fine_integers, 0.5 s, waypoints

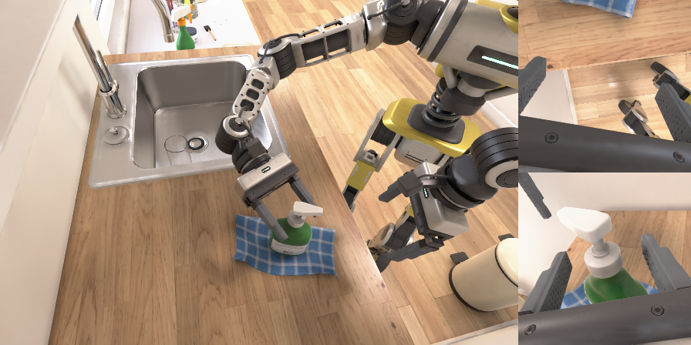R 563 -196 1032, 33 91 -24, 94 -34 0, 70. L 467 -48 1023, 11 -23 -97, -91 -42 0, 110. Camera 802 -157 1471, -53 -28 -80, -53 85 5
56339,-19562,103152,-16687,-11656,-13068,7015,46684,-4811,102271,25193,-16024,3286,10961

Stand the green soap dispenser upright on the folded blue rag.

55090,-22963,103435,-16689,-11664,-13061,11000,46687,-4815,102280,25204,-16023,3293,10961
